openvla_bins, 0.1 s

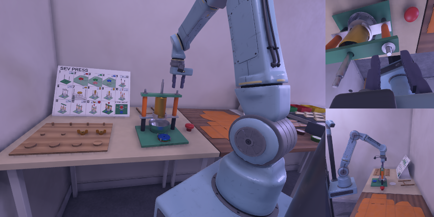R 59 -112 725, -10 95 29, 95 0 32, 32. Base. Camera 351, 10 -95 -30

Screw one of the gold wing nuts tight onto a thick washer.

115 124 132 128 125 127 100 128 128 128
